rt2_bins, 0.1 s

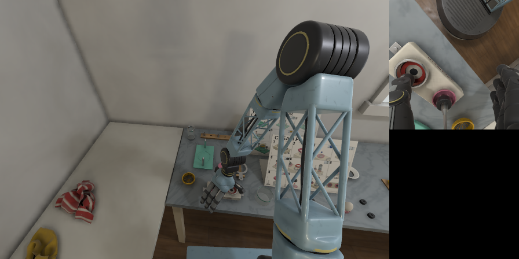R 455 91 887, -11 10 -99, -66 74 15, 152, tips 0 -91 176, 30 91 178, 0 90 178, -30 91 178. Base. Camera 21 206 1737, 73 2 -68, 3 -100 0

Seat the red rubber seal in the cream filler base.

0 124 127 132 128 128 128 0 128 127 128 128 128 128 128 128 128 128 128 128 128 128 128
